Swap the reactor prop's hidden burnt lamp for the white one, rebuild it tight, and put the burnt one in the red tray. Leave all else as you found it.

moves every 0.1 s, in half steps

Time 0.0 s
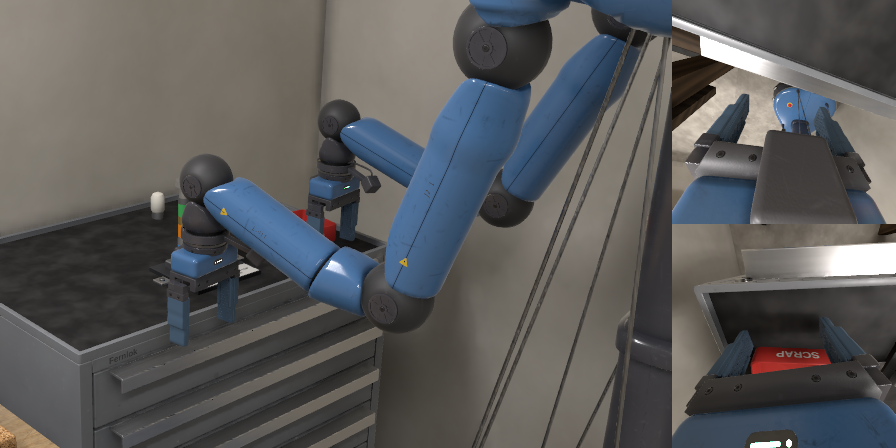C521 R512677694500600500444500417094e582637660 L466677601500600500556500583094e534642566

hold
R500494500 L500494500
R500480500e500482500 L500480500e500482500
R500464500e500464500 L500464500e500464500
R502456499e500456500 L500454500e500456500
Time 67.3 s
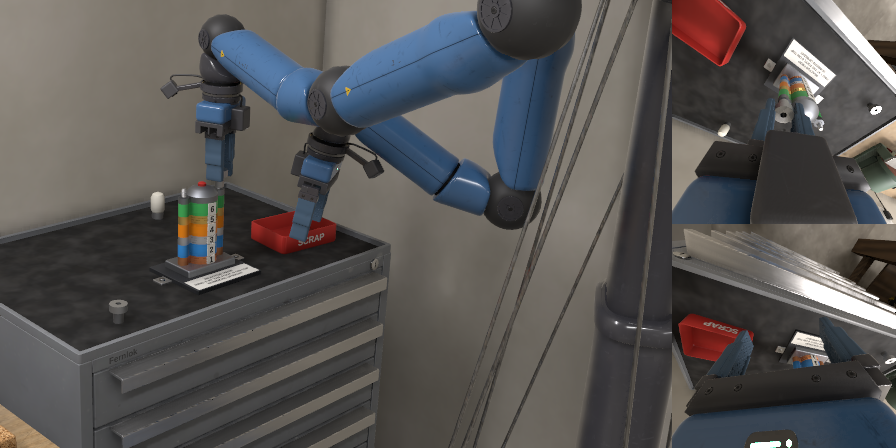C521 R501658664481598503479499402094e583635651 L463639670500600500479500402027e512588608

L501498502500382500500
L501498502500382500500
L501498502500382500500
L501498502500382500500
L501498502500382500500
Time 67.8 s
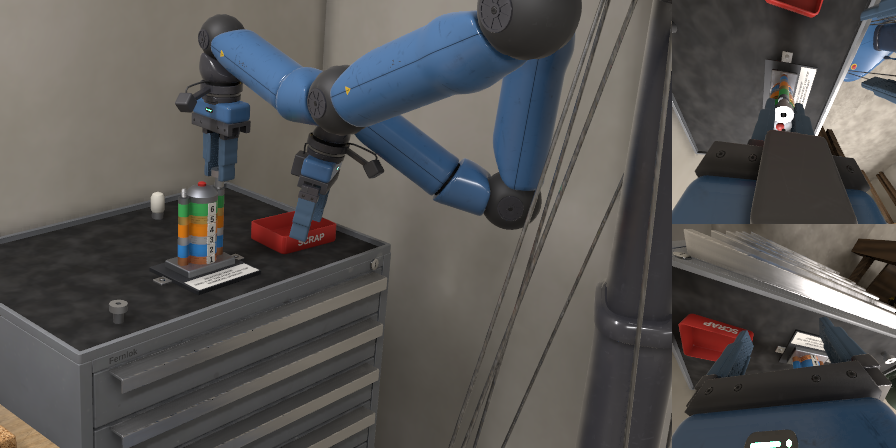C521 R501658664481598503479499402094e583635651 L463639670500600500579500438027e512588608

L501498502500380500500
L501498502500380500500
L501498502500382500500
L501498502500382500500
L501498502500382500500
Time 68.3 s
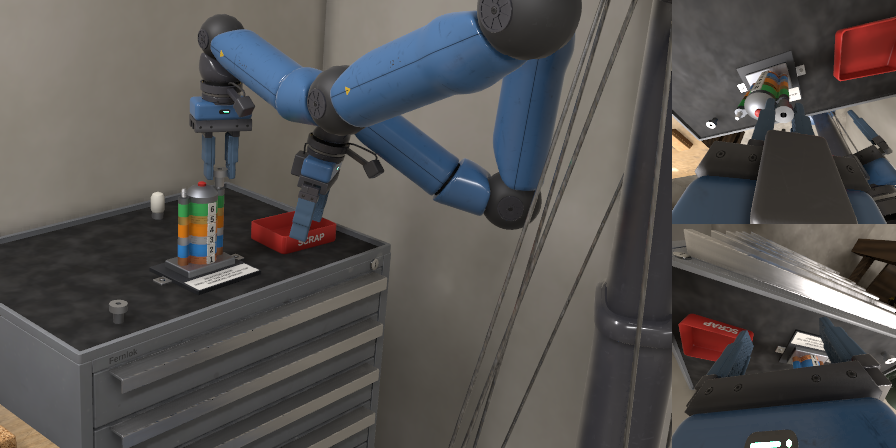C521 R501658664481598503479499402094e583635651 L463639670500600500589500545027e512588608

L501498502500382500500
L501498502500382500500
L501498502500380500500
L501498502500380500500
L501498502500382500500
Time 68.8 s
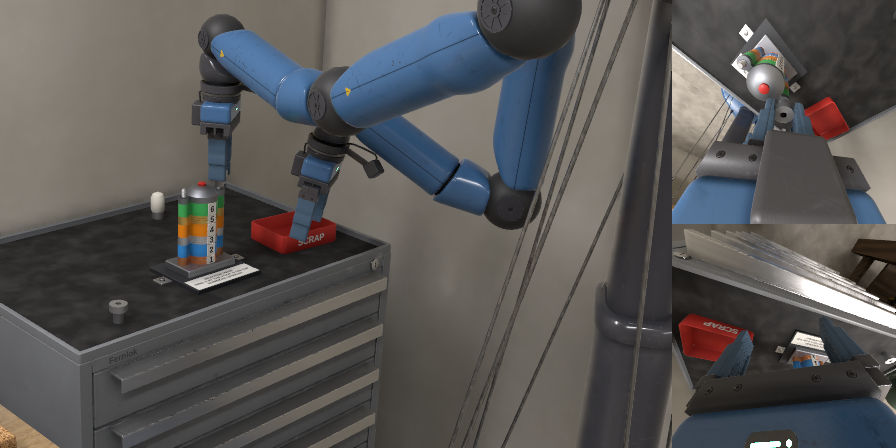C521 R501658664481598503479499402094e583635651 L463639670500600500498500600027e512588608

L501498502500382500500
L503498501500382500500
L503498501500382500500
L501498502500380500500
L501498502500382500500
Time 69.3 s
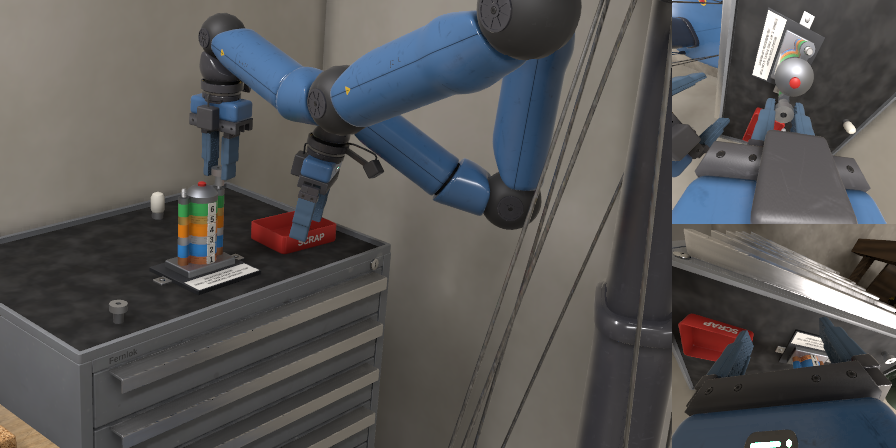C521 R501658664481598503479499402094e583635651 L463639670500600500409500541027e512588608

L501496502500382500500
L501494502502390499500
L500496500502432499500
L500498500500476500500
hold
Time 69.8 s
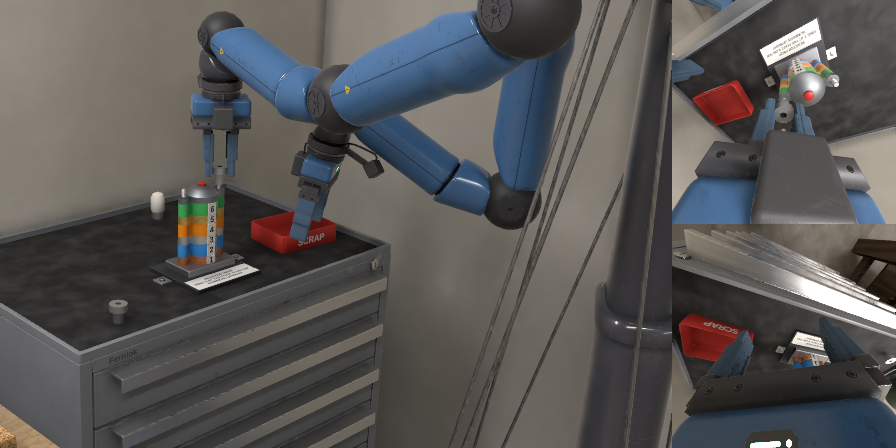C521 R501658664481598503479499402094e583635651 L463638670500600500402500478027e512588608

L503500501
hold
hold
L502494499
L502488499
L500480500
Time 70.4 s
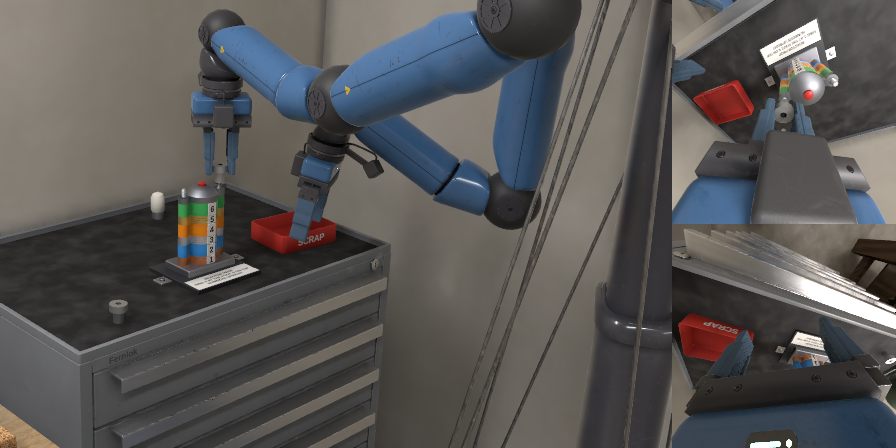C521 R501658664481598503479499402094e583635651 L463637670500600500402500479027e512588608

L501476497500502500500
L500476484500516500500
L498480464501532502500
L493484451506550506500
L488490445509566511500
